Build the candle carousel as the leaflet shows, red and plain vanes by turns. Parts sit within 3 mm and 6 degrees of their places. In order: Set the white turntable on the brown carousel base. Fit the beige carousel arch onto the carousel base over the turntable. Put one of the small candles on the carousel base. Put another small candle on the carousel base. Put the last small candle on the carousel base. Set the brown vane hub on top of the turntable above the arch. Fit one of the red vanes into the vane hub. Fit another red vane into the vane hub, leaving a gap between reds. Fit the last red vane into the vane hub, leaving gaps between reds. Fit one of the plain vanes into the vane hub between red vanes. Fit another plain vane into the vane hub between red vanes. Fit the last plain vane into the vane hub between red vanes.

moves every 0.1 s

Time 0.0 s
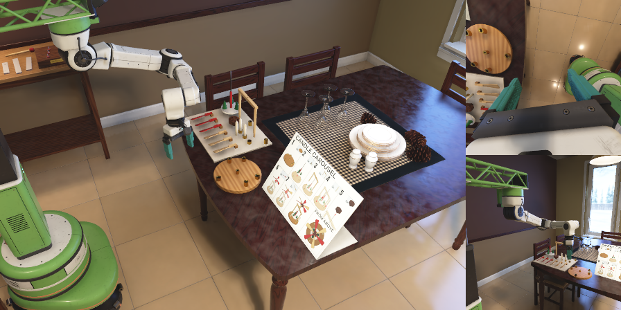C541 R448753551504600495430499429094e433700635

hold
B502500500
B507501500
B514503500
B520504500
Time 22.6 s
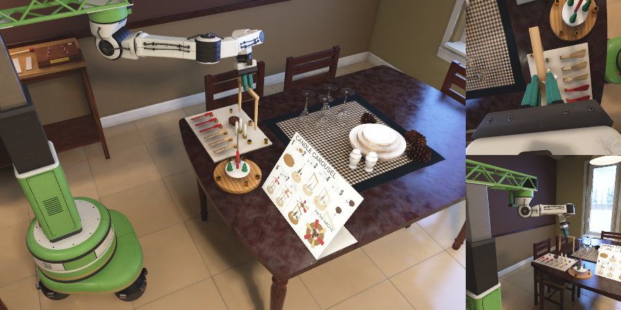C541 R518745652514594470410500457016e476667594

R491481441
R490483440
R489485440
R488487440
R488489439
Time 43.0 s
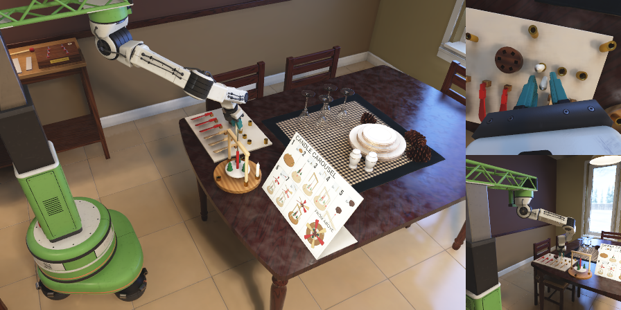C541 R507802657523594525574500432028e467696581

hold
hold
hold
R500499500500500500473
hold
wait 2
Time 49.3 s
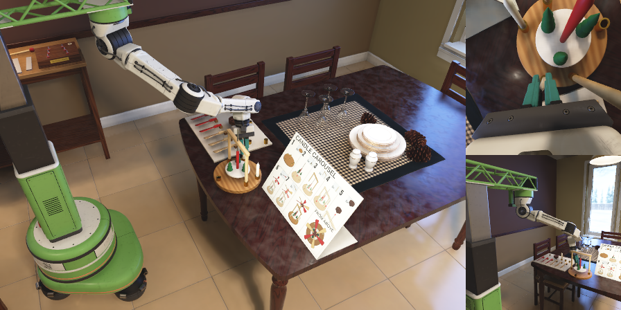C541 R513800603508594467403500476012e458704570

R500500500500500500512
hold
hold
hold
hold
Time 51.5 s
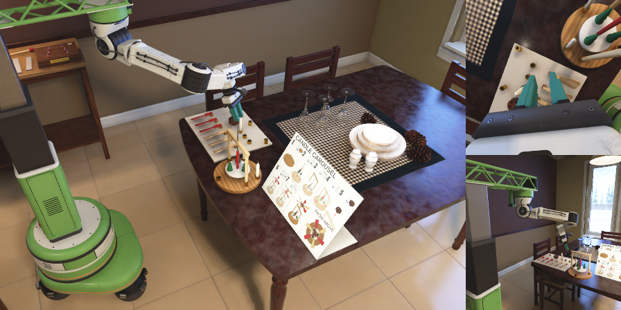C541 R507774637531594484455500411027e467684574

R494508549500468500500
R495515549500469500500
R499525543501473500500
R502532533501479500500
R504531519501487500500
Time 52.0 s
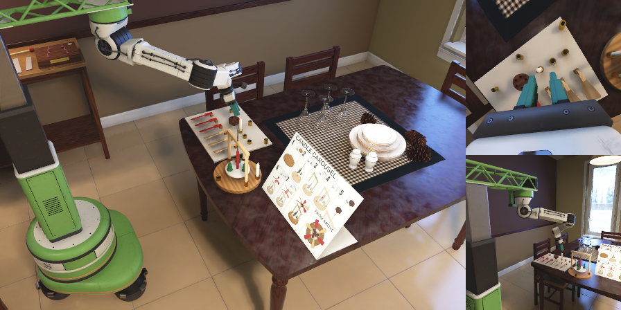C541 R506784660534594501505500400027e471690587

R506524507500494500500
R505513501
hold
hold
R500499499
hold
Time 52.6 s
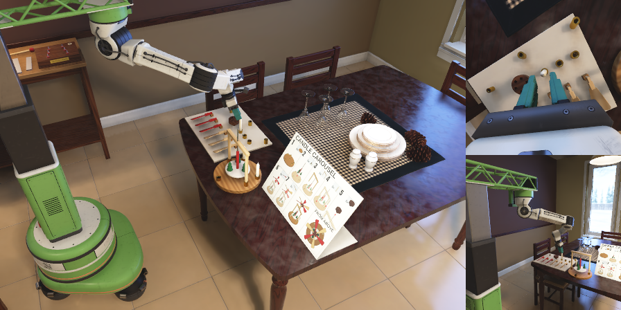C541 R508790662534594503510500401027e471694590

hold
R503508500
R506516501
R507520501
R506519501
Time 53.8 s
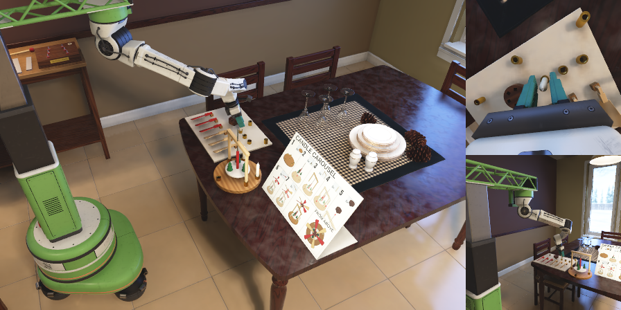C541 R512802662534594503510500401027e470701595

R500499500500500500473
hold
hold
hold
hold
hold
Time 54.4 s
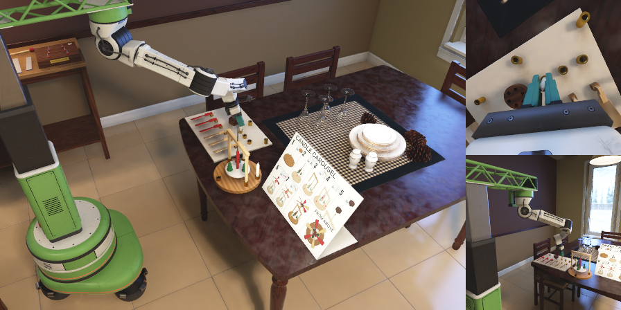C541 R512802662534594503510500401012e470701595

hold
hold
R500490500
R500480499
R498472496
R494470490
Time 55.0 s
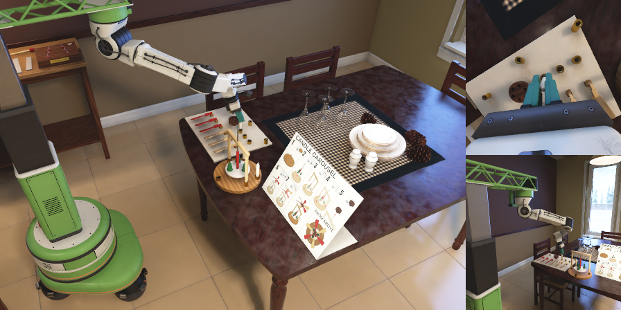C541 R511793661534594503510500401012e471697592

R486470476
R478473462
R472478452500502500500e485476450
R470484446500504500500e480479450
R470488443500505501500e474482449
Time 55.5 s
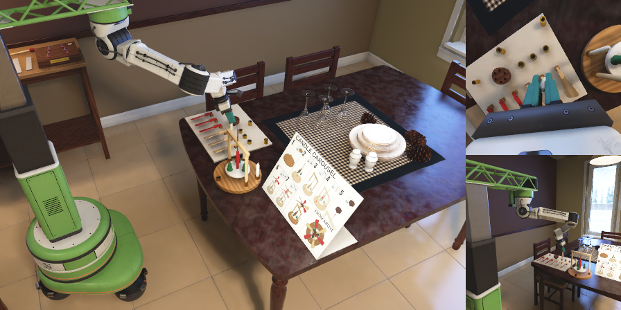C541 R498781639535594502507500400012e465685570

R472490442500506501500e470483451
R475492441500506501500e466484453
R478495439500505501500e463481455
R483496437500504500500e461480460
R487498437e460477463
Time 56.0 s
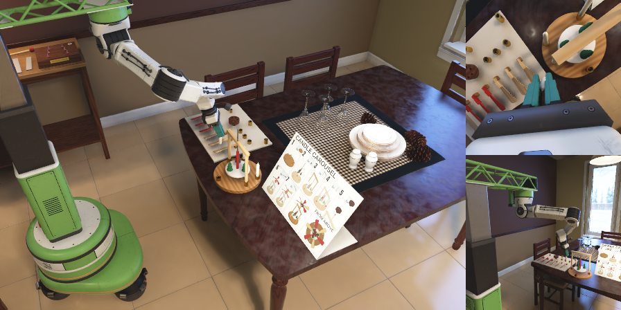C541 R487778606534594500498501400012e446675545

R492502437
R497505437
R501512439
R503518445
R503524462e477519488
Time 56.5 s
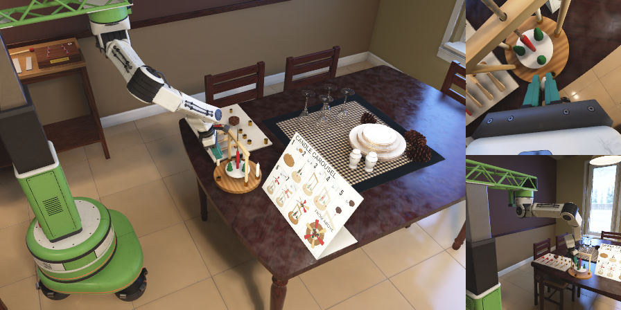C541 R486784575534594500498500400012e429668534

R502526479e477535490
R501524492e485532495
R501518498499500500500
R500509500
hold
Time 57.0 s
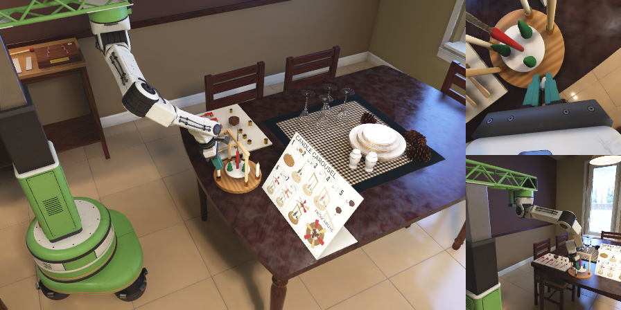C541 R486794572534594499498500400012e423680532

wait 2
R500500500
R500502501
R500504501
R500505501
R500506500
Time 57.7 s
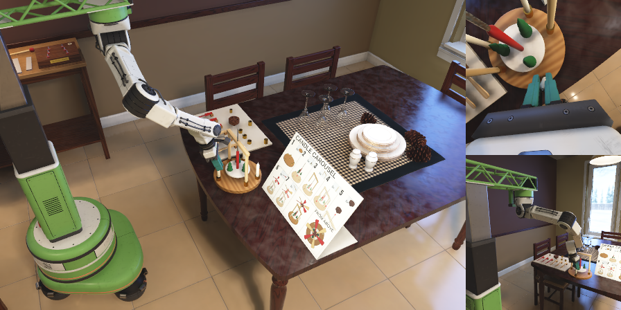C541 R486795572534594499498500400012e423682532

R499506500
R499505500
R500505500
R500506500
R500506500
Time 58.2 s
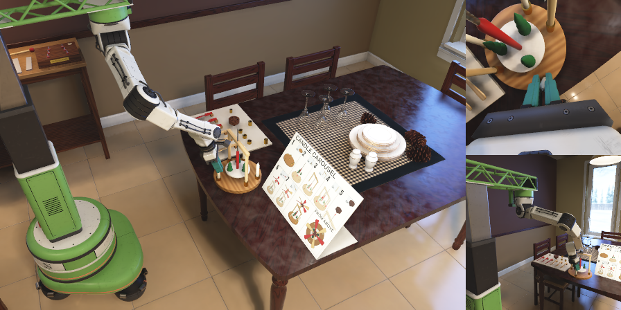C541 R486798572534594499498500400012e424684532

R500505500
R500505500
hold
hold
R500500500
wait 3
R500500500500500500512
hold
hold
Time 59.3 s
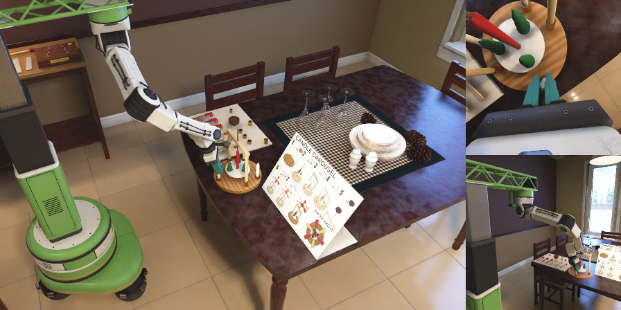C541 R486800572534594499498500400012e424686533

hold
hold
hold
hold
hold
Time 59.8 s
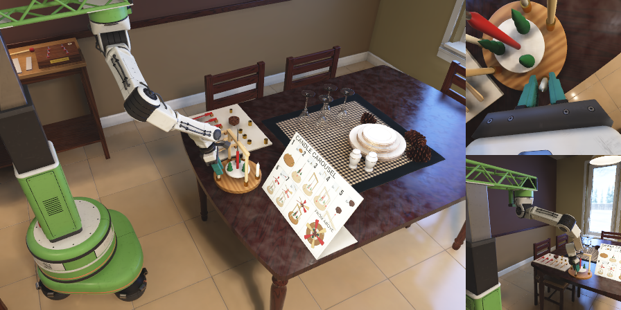C541 R486800572534594499498500400024e424686533

hold
hold
hold
hold
hold
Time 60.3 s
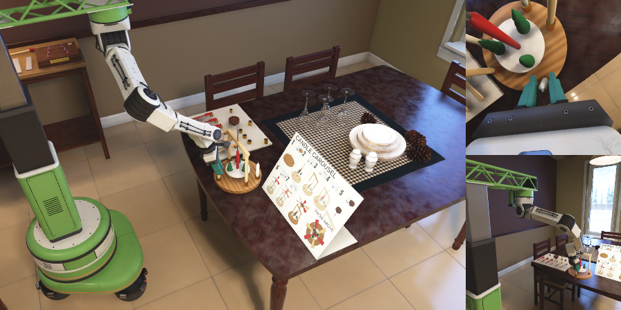C541 R486800572534594499498500400024e424686533

hold
hold
hold
R500489500500500500540
R499477501500500500540
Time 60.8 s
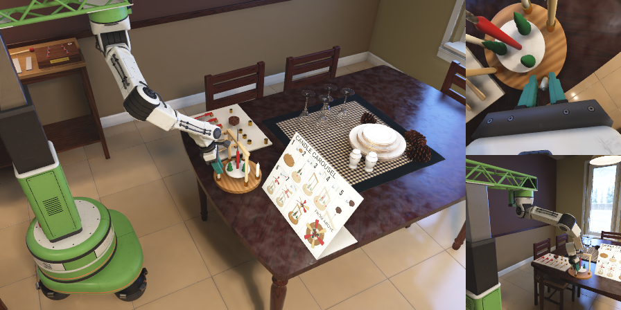C541 R486797572534594499498500400024e423685532

R499469506500500500540
R498469516500499500540
R497473534500498500540
R496478550500496500532e518499509
R497486560500494500500e527507515
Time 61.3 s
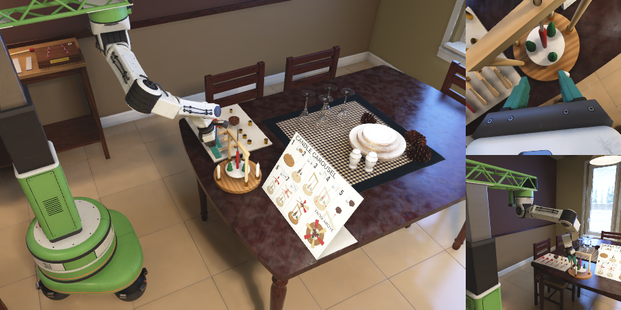C541 R485783589534594500502500400064e426678533

R498492563500493500500e533513521
R500496565500493500500e536519526
R502498566500493500500e538521531
R503501566501493500500e539520536
R505502565501492500500
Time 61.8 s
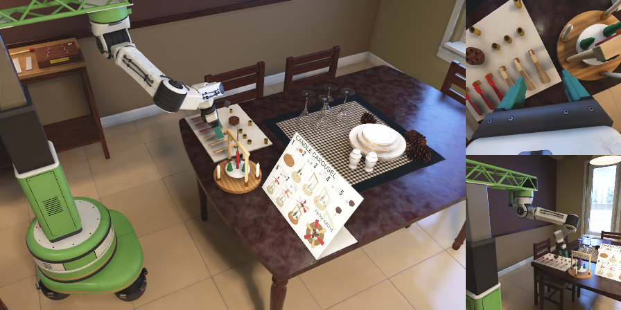C541 R486782623534594505515500401073e445687547

R507503565500493499500
R508503565500494499500
R509505564500495500500
R511506563500497500500
R512509563500498500500
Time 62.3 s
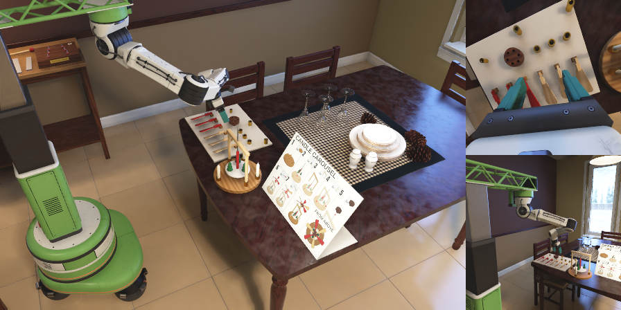C541 R491785657533594508524500403073e463697573

R513513560
R513520551
R514525538
R513525522
R510522508
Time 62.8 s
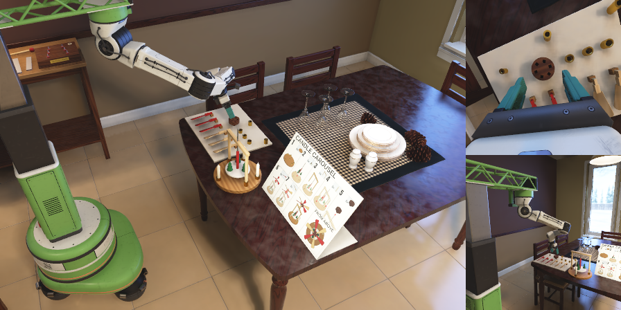C541 R498796678533594508524500403073e468707598

R505513501
R502505499
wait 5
R500499500
hold
R500499500
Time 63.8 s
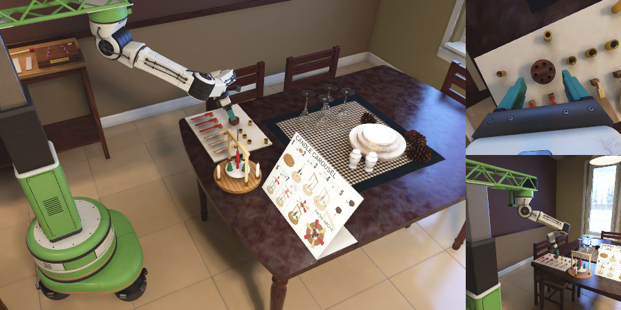C541 R499799678533594508525500403073e468708599

hold
hold
R503507500
R505516501
R506520502
R507519502
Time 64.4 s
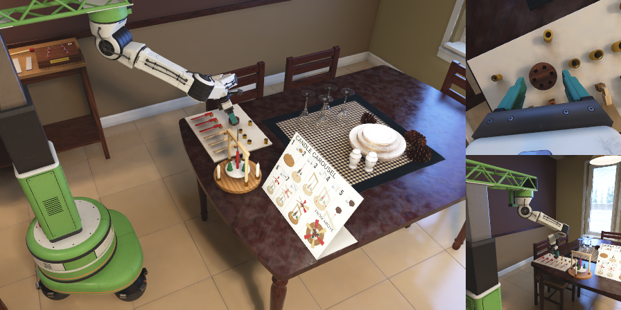C541 R501805679533594508525500403073e467711601

R506517502
R506515501
R503509501
hold
hold
hold
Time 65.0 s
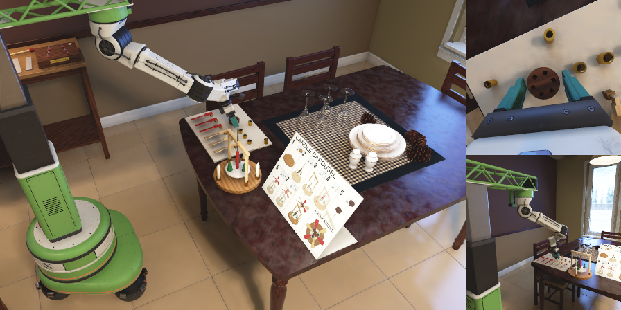C541 R503810679533594508525500403073e465714604

R500499499500500500460
R500499499500500500460
R500500500500500500460
hold
R500500500500500500460
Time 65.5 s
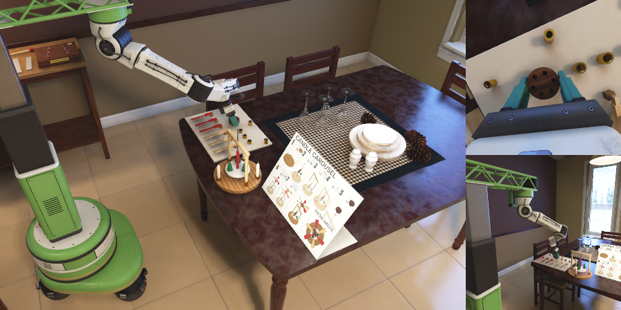C541 R503810679533594508525500403058e465714604

R500499500500500500460
R500499500500500500490
R500499500500500500490
R500500500500500500490
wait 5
R500490500
R500479499
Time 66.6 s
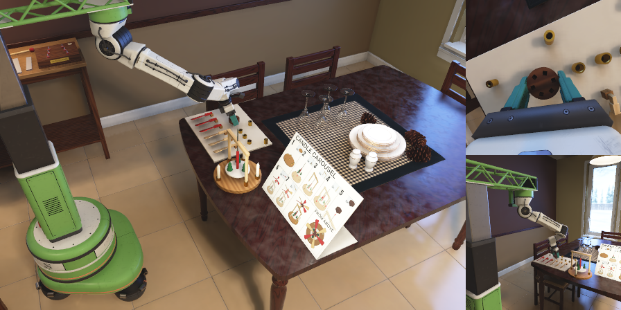C541 R503808679533594508525500403057e466714604

R500471497e508482490
R500467494
R500460482
R501455468
R502455458
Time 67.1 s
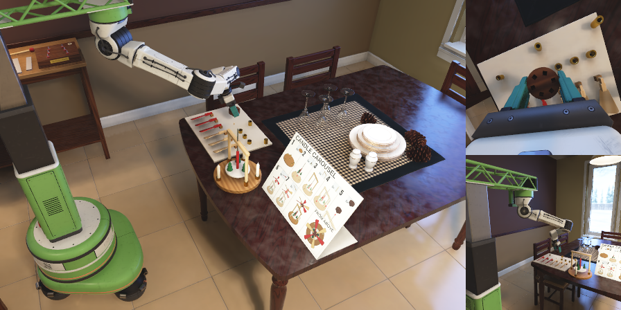C541 R503788669534594509525500403057e469702592

R502458454
R502460452500500500500
R502460450
R502460450
R502460451
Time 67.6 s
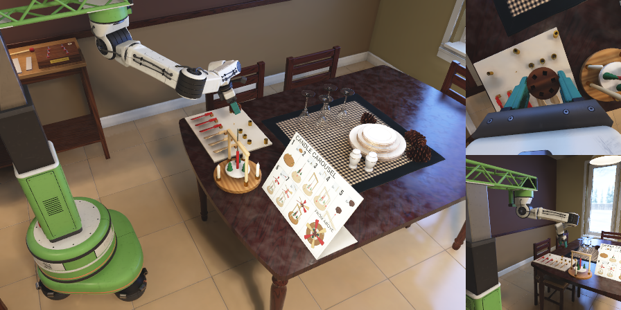C541 R504766644534594509525500403057e462686566

R502460451
R502461451
R502461451
R502461451
R501462450
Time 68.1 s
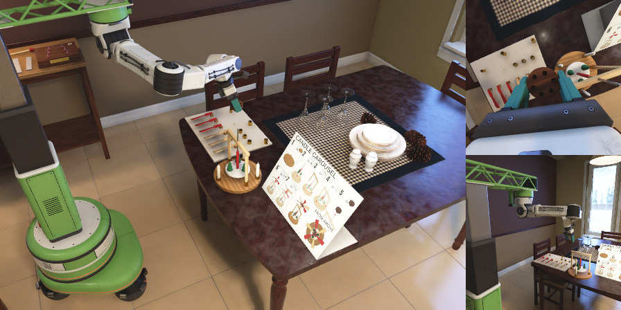C541 R505745617534594509525500403057e446669545

R502464448
R502468446
R502474445
R503486449
R503499455
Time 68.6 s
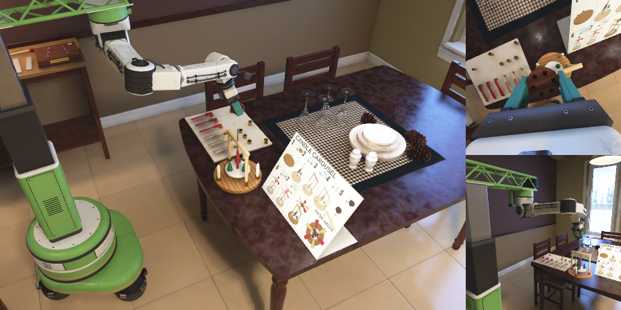C541 R506733590534594509525500403057e426661532

R502513468
R501521481
R500521492
R500517498
R500510500
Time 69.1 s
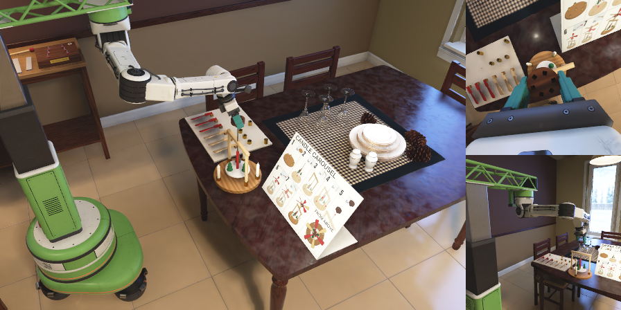C541 R506742582534594509525500403057e421666530

R500503500
hold
hold
hold
R500502501
R500504501
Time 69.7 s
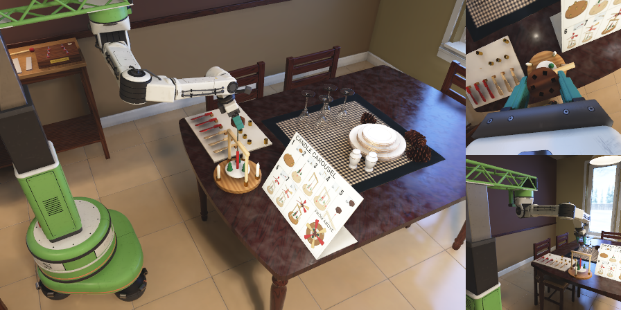C541 R506743582534594509525500403057e422667530

R500506501
R500506501
R500505501
R500505500
R500505500
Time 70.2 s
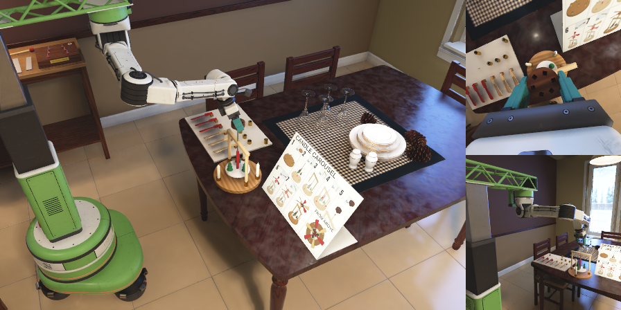C541 R506746583534594509525500403057e422669530

R500506500
R500505500
R500505499
R499505500
R499505500
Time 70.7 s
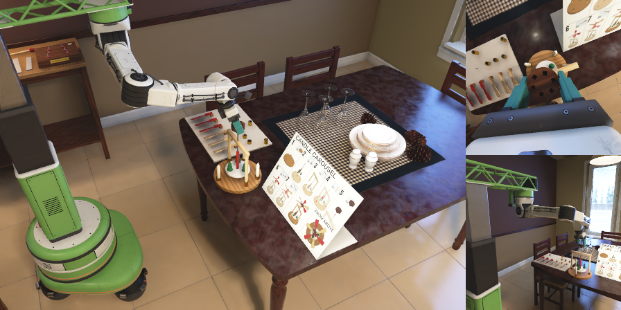C541 R506749583534594509525500403057e422671530

hold
hold
R500501500500500500515
hold
hold
hold
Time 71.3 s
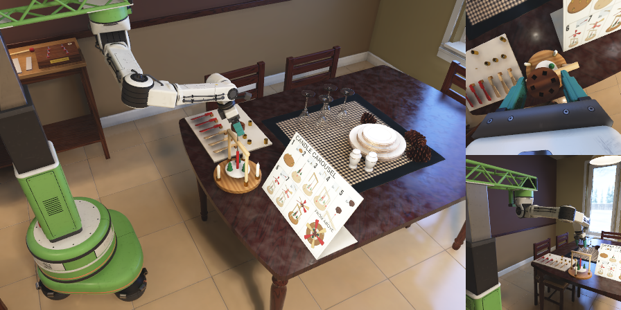C541 R506750583534594509525500403072e422671530

hold
hold
hold
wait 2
R500488500
R499476501
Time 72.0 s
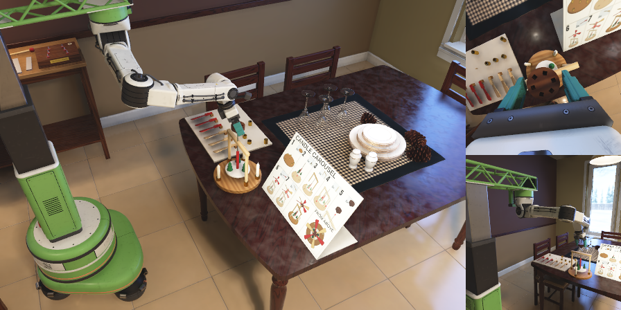C541 R506748583534594509525500403072e422670530

R497471508
R494475517
R488485532
R483497543
R480512551
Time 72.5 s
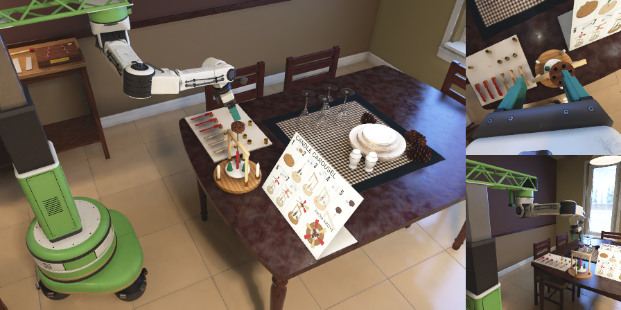C541 R502738595534594509525500403072e426663532

R479524552
R479531552
R479534550
R480535550500497500500
R479536549500494501500
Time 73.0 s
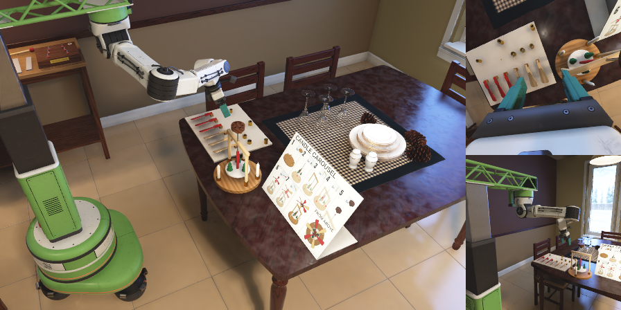C541 R491754622534594509526500403072e443674543

R479536549500491501500
R479536549500489501500
R480537549500490501500
R481538548499492501500
R482538548
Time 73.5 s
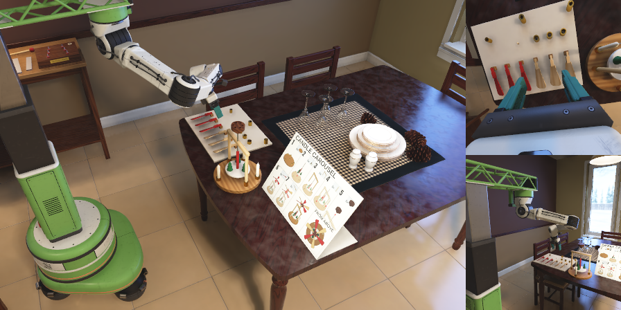C541 R481774648530594514542500409072e458692562

R484540546500498500500
R489542541
R495541533
R501535521
R504526509
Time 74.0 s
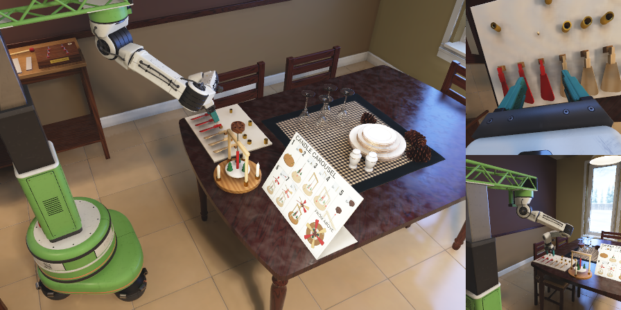C541 R476796668529595514543500410072e461710582

R504513502
hold
R500500500
hold
R500501500500500500460
R502507502500500500460
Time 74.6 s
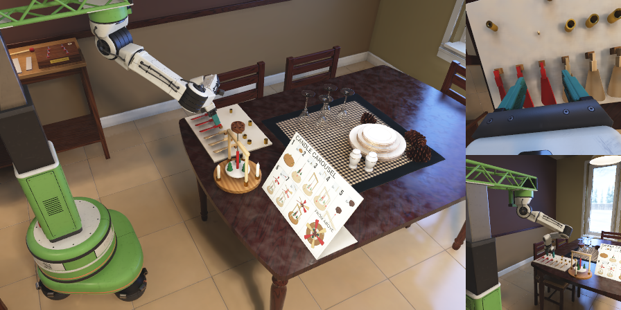C541 R477799668530594514543500410072e461712583

R505515503500500500460
R506519503
R506519503500501500460
R505518503501501500461
R505516502
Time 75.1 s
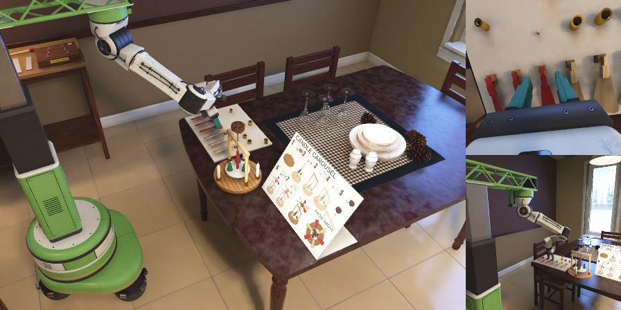C541 R480809670530594514542500409043e460716587

R503509501
hold
hold
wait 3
R500500500500500500479
hold
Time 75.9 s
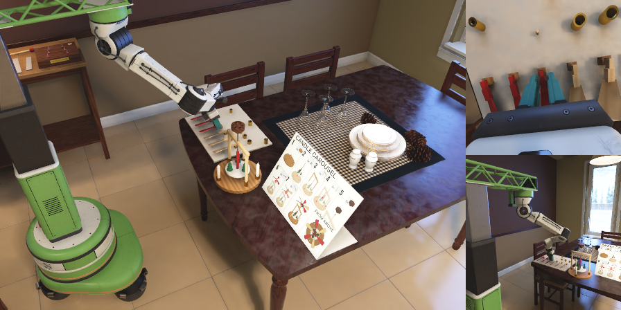C541 R481811670530594514542500409022e459718588

hold
hold
hold
hold
hold
hold
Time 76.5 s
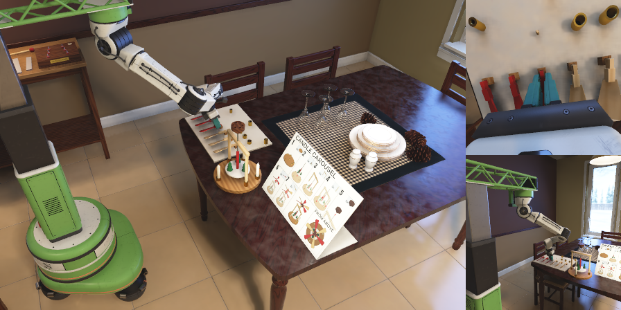C541 R481811670530594514542500409011e459718588

R500490500
R500479499
R502468494
R503461488499499500500
R506454477499494500500
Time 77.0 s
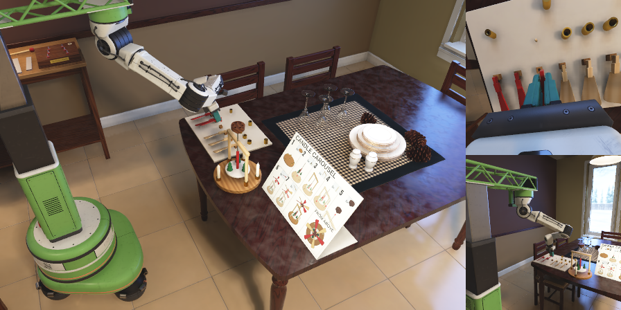C541 R482796667530594514544500410011e461711583

R509450468500489501500
R511450461500484501500e499446457
R511452459500481501500e494441457
R511454457499478501500e488442459
R512455456499475501500
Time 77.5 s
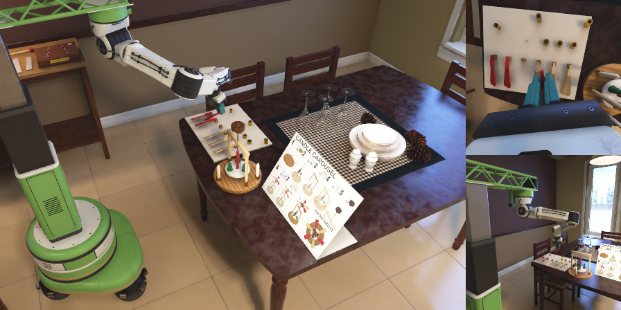C541 R487773648524595521567500426011e459683561

R512456457499474501500
R512457457500474501500
R512459456500473501500
R513460455499472501500e469484472
R513460454499471500500e471493477
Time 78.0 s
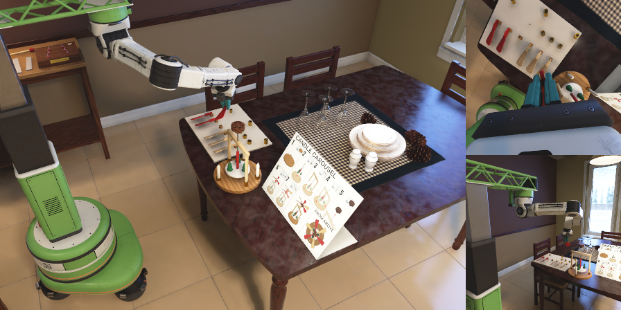C541 R494748622509596528596500471011e445663544

R514461452499471500500
R515463449499472501500
R516464448499473501500
R517470446499474500500
R518475444499476499500
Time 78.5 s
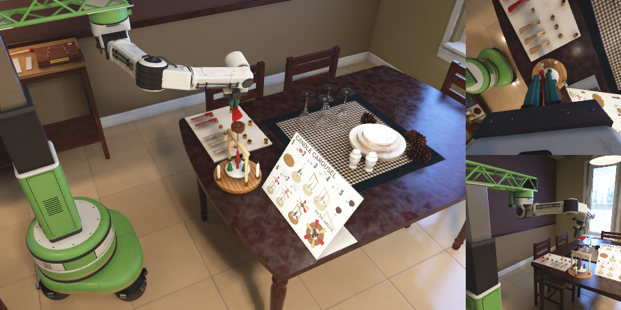C541 R501731597496596528599500516011e435660537

R519486445499479500500
R519499449499483500500
R514512463499488500500
R508522478499492500500
R504524490
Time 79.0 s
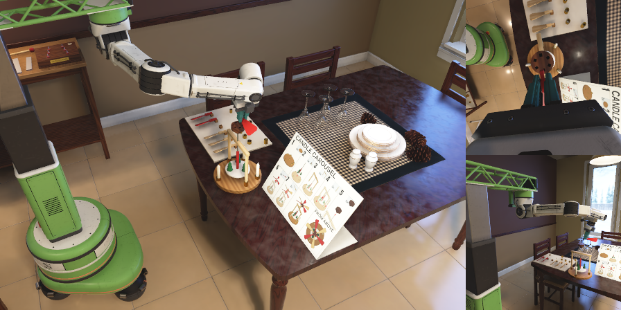C541 R509732575488596526591500542011e436664538

R502521497499498499500
R500512500
hold
hold
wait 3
R500502501
